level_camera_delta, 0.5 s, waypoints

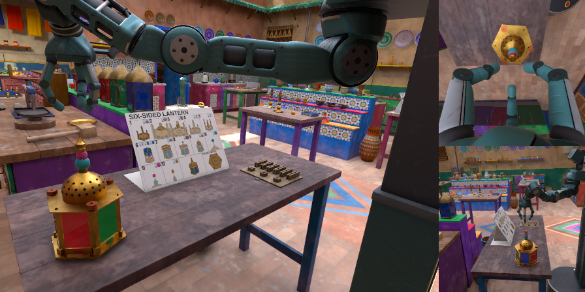R -327 99 610, 0 100 0, 18 0 -98, 50, tips 0 -33 152, 28 16 153, -29 17 153. Base. Camera 466, 2 29 96, 100 -6 0

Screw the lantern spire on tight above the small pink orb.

R500498500500500500501t500500500i500500500m500500500 B500500500
